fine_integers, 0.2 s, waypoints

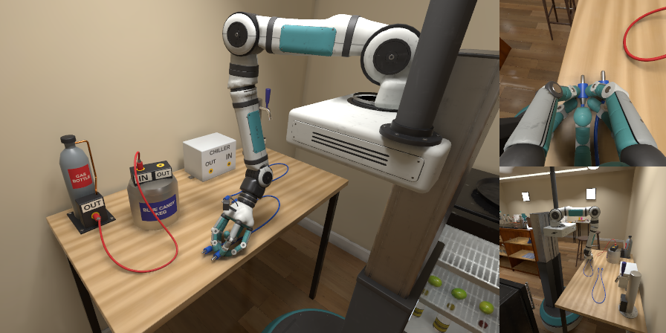R 308 268 15, -12 70 -71, 67 -47 -58, 22, tips 0 -20 147, 19 -7 147, 10 12 145, 12 -17 93, -16 -6 145. Base. Camera -162 668 606, 61 -65 -45, -71 -70 5
30752,26787,1498,-21842,-9059,-2205,2188,0,-2001,14672,1944,-653,14692,1004,1191,14533,1250,-1716,9333,-1570,-580,14501,0,0,0

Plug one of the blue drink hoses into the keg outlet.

30668,26770,1282,-21865,-9071,-2178,2277,0,-2059,14714,1928,-659,14694,903,1488,14785,1227,-1706,9410,-2774,-229,14899,-15,-3,3
